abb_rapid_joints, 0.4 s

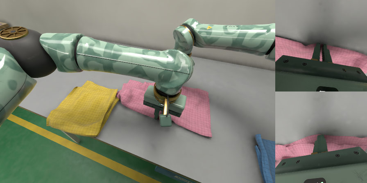R joints 122 28 -108 82 -106 94 27, 630 -157 158, 0 2 -100, -8 -100 -2, 0. L joints 118 0 -96 97 126 -99 103, 452 -77 157, 0 0 -100, 41 91 0, 8. Torso joints 125. Base. Head 0 48. Camera 252 0 515, 67 0 -74, 0 -100 0
T_ROB_R: MoveAbsJ [122.0,28.1,-107.6,81.8,-105.6,94.3,26.9], vmax, fine, tool0;
T_ROB_R: g_MoveTo 0.0;
T_ROB_L: MoveAbsJ [117.6,-0.3,-96.4,97.2,126.4,-99.4,103.2], vmax, fine, tool0;
T_ROB_L: g_MoveTo 8.4;
Set_torso [125.3];
Set_base [0.0,0.0,0.0];
Set_head [0.0,48.1];

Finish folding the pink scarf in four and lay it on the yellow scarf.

T_ROB_R: MoveAbsJ [122.4,27.2,-107.1,80.8,-105.3,95.7,30.8], vmax, fine, tool0;
T_ROB_R: g_MoveTo 17.4;
T_ROB_L: MoveAbsJ [117.1,-0.3,-96.5,97.1,126.1,-99.1,103.0], vmax, fine, tool0;
T_ROB_L: g_MoveTo 6.2;
